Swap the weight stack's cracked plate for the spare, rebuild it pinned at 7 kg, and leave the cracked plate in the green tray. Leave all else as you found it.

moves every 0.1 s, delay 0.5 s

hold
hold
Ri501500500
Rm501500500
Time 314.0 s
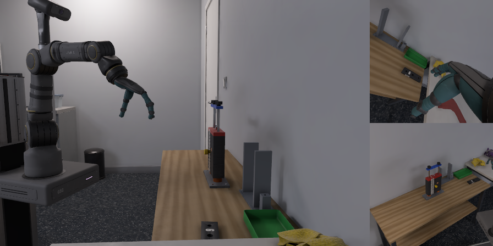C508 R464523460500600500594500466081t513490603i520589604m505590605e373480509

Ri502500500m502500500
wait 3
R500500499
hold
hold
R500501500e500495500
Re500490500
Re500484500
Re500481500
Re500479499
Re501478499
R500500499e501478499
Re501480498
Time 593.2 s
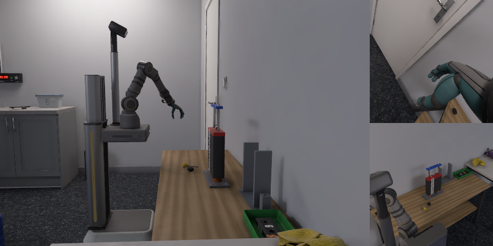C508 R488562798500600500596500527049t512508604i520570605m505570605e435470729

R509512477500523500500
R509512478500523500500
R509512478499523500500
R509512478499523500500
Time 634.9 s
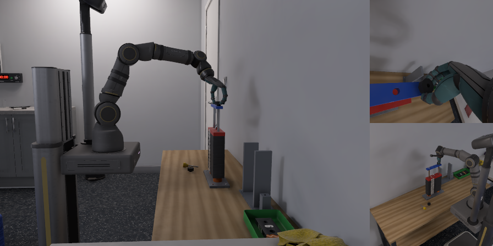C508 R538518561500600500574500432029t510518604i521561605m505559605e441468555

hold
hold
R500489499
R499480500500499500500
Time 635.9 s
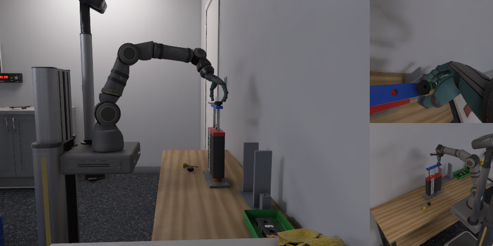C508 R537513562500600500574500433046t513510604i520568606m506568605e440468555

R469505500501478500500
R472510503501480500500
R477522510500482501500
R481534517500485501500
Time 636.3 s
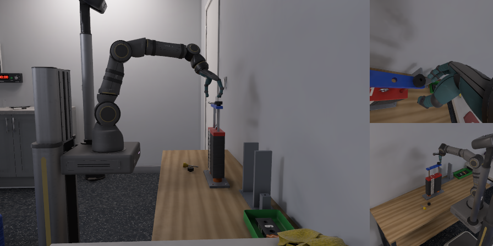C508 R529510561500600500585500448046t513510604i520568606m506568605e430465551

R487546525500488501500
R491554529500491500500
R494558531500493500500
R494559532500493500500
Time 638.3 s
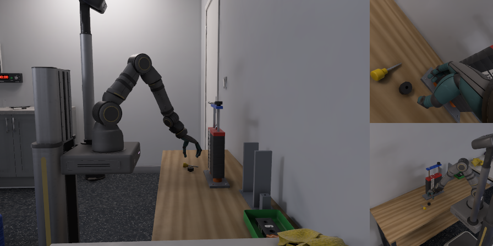C508 R509593606499600499599501516046t513510604i520568606m506568605e453479571

hold
R501507499
R501514499
R501520499
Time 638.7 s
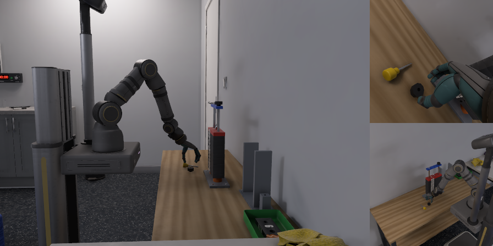C508 R509597609500600500598500520046t513510604i520568606m506568605e457482573

R501520499t500504501i500497500m500497500
R500518499t500509501i500492500m500491500
R500514499t500512500i500488500m500488500
R500509500t500511500i500487500m500488500e503506504
Rt500511500m500492500
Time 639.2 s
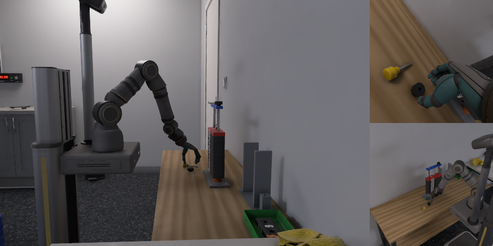C508 R509601609500600500598500520046t513510604i520568606m506568605e460485573

Rt501507498i499497499m500499499
Rt502516495i498494497m499496497
Rt503522492i498490496m499492495
hold
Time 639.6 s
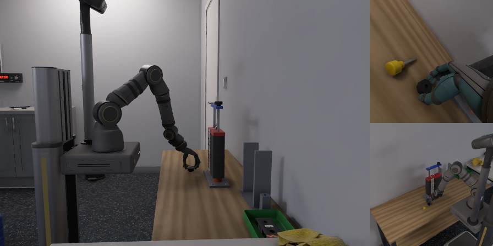C508 R509607609500600500598500519028t513518605i520559606m506559606e463489574

Rt503522493i498487497m500491497
hold
hold
hold
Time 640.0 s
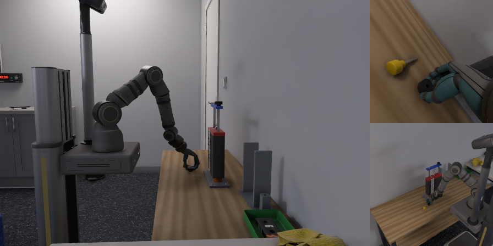C508 R509607609500600500598500520025t512520604i520558605m505557605e463489575

R500491499
R501481499
R501465498
R501454496500499501500
R502444493500498501500
R503440490500497500500
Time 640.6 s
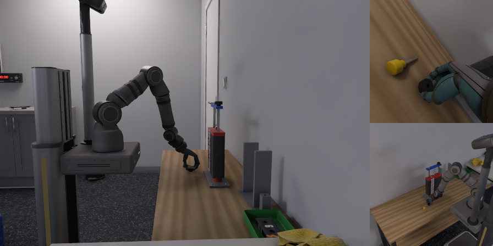C508 R509607609500600500598500519024t512520604i520558606m505556605e462489575

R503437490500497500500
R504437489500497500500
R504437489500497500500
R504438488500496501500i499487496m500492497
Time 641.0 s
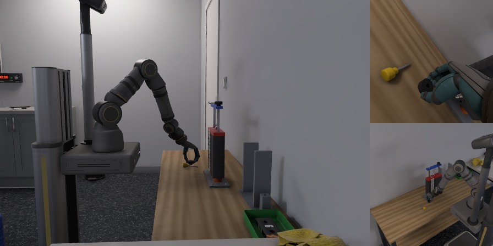C508 R509592608500600500598500520024t512521604i520558606m505556605e453479571

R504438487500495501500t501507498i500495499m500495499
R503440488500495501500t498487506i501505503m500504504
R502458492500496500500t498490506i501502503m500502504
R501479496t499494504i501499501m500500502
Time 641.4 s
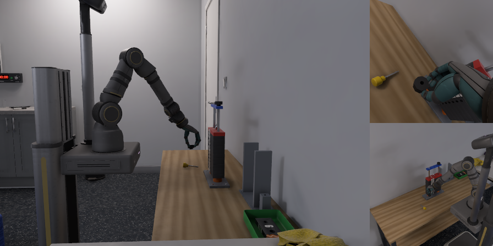C508 R511567604501600500597499524000t514539599i518547603m505548602e440469562

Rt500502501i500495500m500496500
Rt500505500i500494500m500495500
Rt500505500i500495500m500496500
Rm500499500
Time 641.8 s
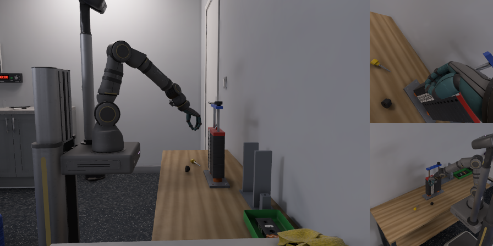C508 R512549600500600500596500529006t513531604i520550606m505549605e430465553

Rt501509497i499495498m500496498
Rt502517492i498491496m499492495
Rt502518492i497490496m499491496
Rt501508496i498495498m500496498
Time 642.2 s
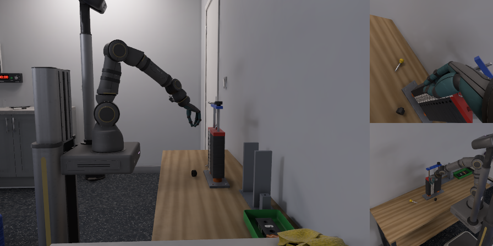C508 R512548600500600500596500529000t513534604i520544606m505544605e429465553

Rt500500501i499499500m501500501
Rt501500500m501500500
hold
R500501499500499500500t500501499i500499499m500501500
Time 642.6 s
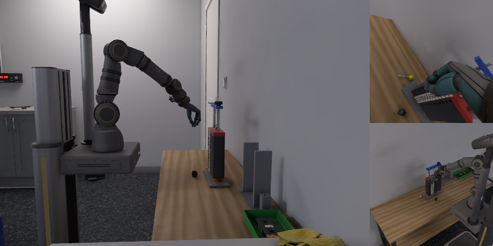C508 R512549600500600500596500529000t513539603i520542605m504541604e429465553

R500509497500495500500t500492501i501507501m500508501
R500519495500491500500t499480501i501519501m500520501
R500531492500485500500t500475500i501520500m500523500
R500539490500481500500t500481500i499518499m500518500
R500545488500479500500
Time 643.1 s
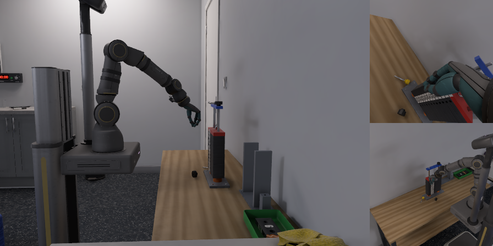C508 R512549600500600500596500529000t513537604i520543606m505543605e429465553

R501546488500478500500
R501546488500478500500
R501544489501478500500
R500544489501478500500
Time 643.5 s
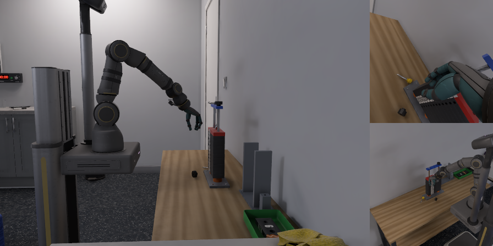C508 R511556598500600500591500541032t513517605i521561606m505563606e434466552

R500544489501477500500
R500545489501478500500
R500542490500480500500
R499534492500484500500
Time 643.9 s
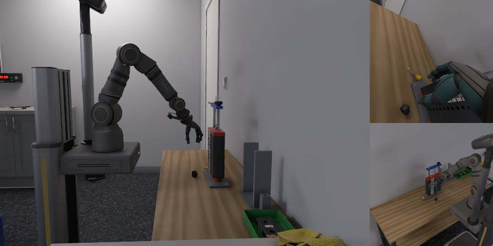C508 R511573594500600499577501563046t512510605i520568606m505569606e449472542

R499524494500488500500
R500513496
hold
R500501499
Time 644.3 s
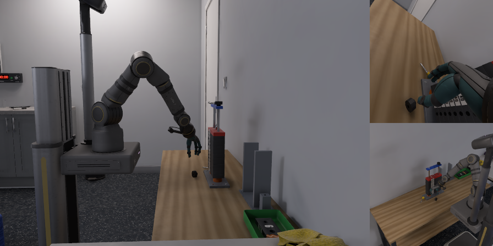C508 R512590590500600500555500583046t512510605i520568606m505569606e463486528

hold
hold
hold
R501508500
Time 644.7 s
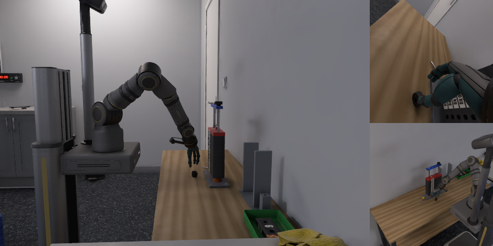C508 R511596589500600500546500589046t512510605i520568606m505569606e467493523

R501517500
R503522501
R505521502500500499500
R506513503
R507506503
R508500504
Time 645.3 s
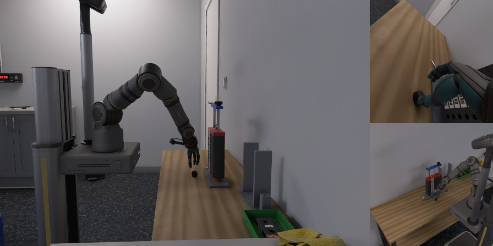C508 R511599589500600500546500589046t512510605i520568606m505569606e468494523

R508498504
R508497504
R508498504
R508498503
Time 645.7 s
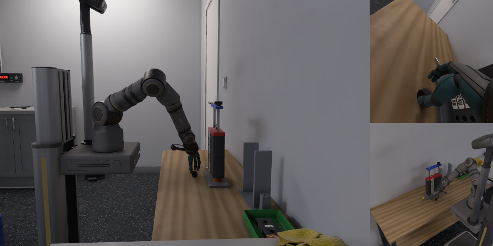C508 R513604590500600500546500589046t512510605i520568606m505569606e472499525

R508498502
R506493497
R504487492
R502483488
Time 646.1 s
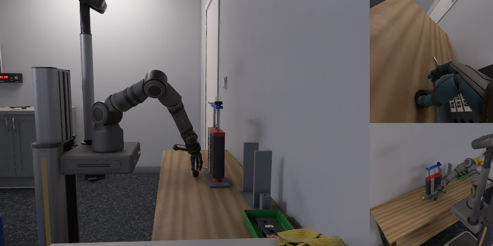C508 R516604591500600500546500589046t512510605i520568606m505569606e473499526

R500483487
R500488491
hold
hold
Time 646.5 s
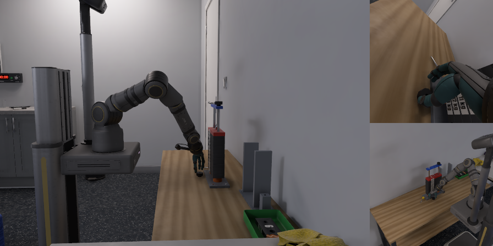C508 R518603591500600500546500589046t512510605i520568606m505569606e472499525

hold
R502507500500502500500t500503500i500497500m500497500
R503515500500504501500t500505500i500498500
R503520501500504501500t500502500
